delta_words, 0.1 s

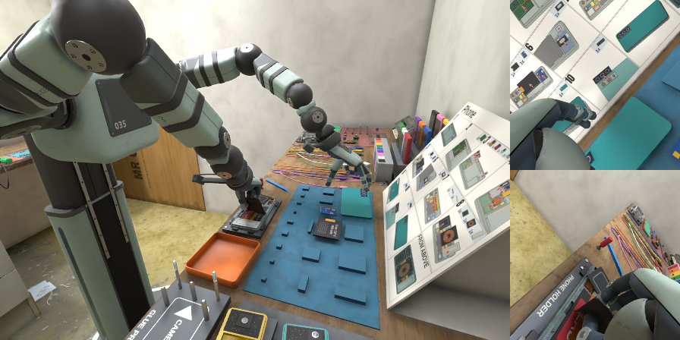R -40 347 590, 3 100 4, 38 -5 93, 0, tips 15 34 89, 16 45 91, 6 38 53, -8 36 47. L 234 316 627, 0 100 -2, -93 1 38, 81, tips 12 11 103, 20 -90 104, 5 -89 106, -9 -34 55. Base. Camera 381, -2 38 93, 100 6 0

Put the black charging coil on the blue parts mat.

R right 1 up 10 near 1t501512493i502488491m500500500r500500500 L right 0t500500500i500500500m500500500r500500499 B500500500
